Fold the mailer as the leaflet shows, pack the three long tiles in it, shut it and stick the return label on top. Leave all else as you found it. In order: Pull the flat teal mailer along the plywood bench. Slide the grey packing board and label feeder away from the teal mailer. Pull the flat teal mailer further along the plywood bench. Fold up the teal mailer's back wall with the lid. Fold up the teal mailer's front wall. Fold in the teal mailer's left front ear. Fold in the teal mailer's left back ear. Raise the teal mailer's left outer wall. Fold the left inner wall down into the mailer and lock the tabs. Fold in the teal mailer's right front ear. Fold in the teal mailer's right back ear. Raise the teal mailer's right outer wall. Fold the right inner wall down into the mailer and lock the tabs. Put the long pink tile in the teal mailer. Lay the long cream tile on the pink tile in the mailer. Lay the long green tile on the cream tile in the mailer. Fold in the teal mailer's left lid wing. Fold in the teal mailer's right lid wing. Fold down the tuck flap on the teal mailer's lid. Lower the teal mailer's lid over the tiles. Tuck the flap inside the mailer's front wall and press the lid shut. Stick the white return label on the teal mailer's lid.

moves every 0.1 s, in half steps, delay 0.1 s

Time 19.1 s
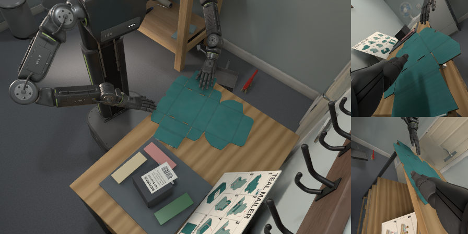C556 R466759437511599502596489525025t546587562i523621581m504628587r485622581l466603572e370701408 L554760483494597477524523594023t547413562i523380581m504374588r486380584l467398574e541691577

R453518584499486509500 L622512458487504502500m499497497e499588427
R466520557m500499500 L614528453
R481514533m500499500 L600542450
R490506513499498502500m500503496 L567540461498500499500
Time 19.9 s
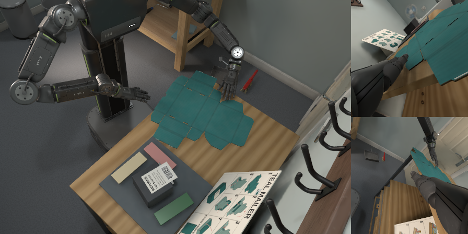C556 R460762448507600502595493531023t546587562i523620582m504626590r485622582l466603572e368704411 L577767473493596472525529592025t547413562i523380581m503371585r486380585l467401576e542708558

L499500502500500500500
hold
hold
L497498501
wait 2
R499502502
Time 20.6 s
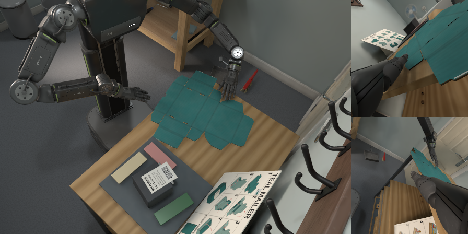C556 R460762448507600502595493531024t546587562i523620582m504626589r485622582l466603572e368704411 L577767473493596472525529592025t547413562i523380581m503371585r486380585l467399575e542708558

hold
hold
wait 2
R492470470501514503500
R486442438503528506500
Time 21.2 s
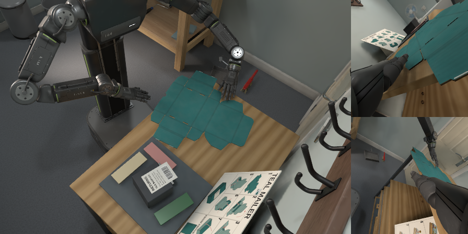C556 R460762448507600502595493531024t546587562i523620582m504626589r485622582l466603572e368704411 L577767473493596472525529592025t547413562i523380581m503371585r486380585l467399575e542708558

R481420407504538509500
R477418393503542511500
R474428382503544511500
R474442375501544510500m500499500
